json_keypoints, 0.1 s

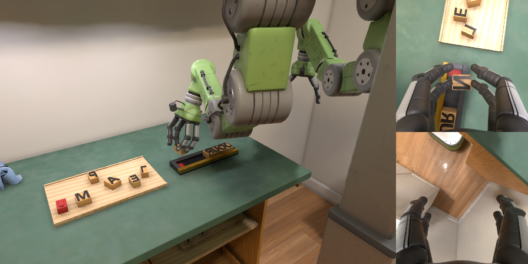R 433 -405 170, 0 0 -100, 82 57 0, 126, tips 18 -74 147, 18 74 147, -18 74 147, -18 -74 147. L 488 132 83, -5 42 -91, 99 12 0, 31, tips 18 24 147, 18 -24 147, -18 -26 147, -18 26 147. Base. Camera -263 550 552, 75 -50 -44, -55 -83 0
{"right": {"points": [432.9, -405.8, 290.4, 372.9, -447.0, 170.2, 492.8, -363.5, 170.6], "thumb": [18.4, -73.8, 146.7], "index": [18.4, 73.7, 146.7], "middle": [-18.4, 73.7, 146.7], "ring": [-18.4, -73.7, 146.7]}, "left": {"points": [493.9, 81.0, 191.8, 513.7, 134.8, 83.3, 462.8, 128.6, 83.1], "thumb": [18.4, 23.7, 146.9], "index": [18.4, -23.7, 146.8], "middle": [-18.4, -26.1, 147.3], "ring": [-18.4, 25.9, 147.3]}, "base": [0.0, 0.0, 0.000]}

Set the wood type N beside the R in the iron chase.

{"right": {"points": [432.9, -406.1, 290.2, 373.0, -447.3, 170.0, 492.9, -363.8, 170.4]}, "left": {"points": [476.9, 31.5, 183.5, 501.0, 82.7, 74.6, 449.6, 80.6, 74.4], "thumb": [18.4, 23.9, 147.0], "index": [18.4, -23.6, 146.9], "middle": [-18.4, -18.1, 145.3], "ring": [-18.4, 18.0, 145.3]}}
